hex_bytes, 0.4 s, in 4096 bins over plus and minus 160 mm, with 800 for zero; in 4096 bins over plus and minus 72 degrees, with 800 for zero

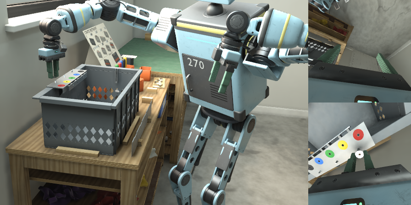R -421 426 1393, 0 100 0, -47 0 -89, 23. L 227 320 1041, -20 98 -2, 9 0 -100, 110. Base. Camera 703, 2 36 93, 100 -5 0

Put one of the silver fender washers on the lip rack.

83A7E086F800800800E4C800800800800800800000800800800
